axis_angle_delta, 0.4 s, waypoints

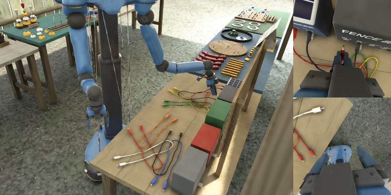R 543 -171 132, 0 0 -100, 0 -100 0, 94. L 302 700 70, 26 29 -92, 73 -68 0, 12. Base. Camera 1644 -225 1079, -79 24 -57, 27 96 4

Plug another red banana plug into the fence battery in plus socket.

right position: 0.0 0.0 0.0
left position: 0.7 0.6 -0.9; rotation: 0.00 0.00 -1.00 2.5; gripper: 0.0
base: 0.0 0.0 0.0
